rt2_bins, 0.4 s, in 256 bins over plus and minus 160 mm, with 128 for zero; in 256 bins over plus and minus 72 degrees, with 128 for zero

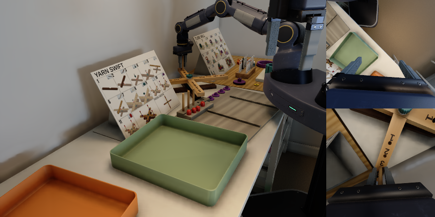R 399 -710 105, 0 0 -100, 91 42 0, 21. L 419 324 405, 0 0 -100, 0 100 0, 110. Base. Camera 749 803 540, -13 -90 -42, -99 16 -3

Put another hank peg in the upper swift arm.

0 128 128 136 128 128 128 206 128 128 128 128 128 128 0 128 128 128
